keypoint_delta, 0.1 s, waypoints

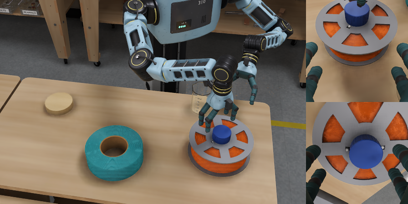R 215 926 904, 0 100 -1, 86 0 50, 91, tips 19 -54 131, 19 54 131, -19 53 131, -19 -53 131. L 309 944 1049, -37 54 -76, -90 -1 43, 101, tips 18 59 131, 19 -58 131, -19 -58 131, -19 58 131. Base. Camera 1089, 0 68 73, 100 1 0

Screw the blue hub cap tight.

R474474505504500503496499499t500500500i500500500m500500500r500499500 L498501500499501499508498498t500500500i500500500m500499501r500500501 B500500501
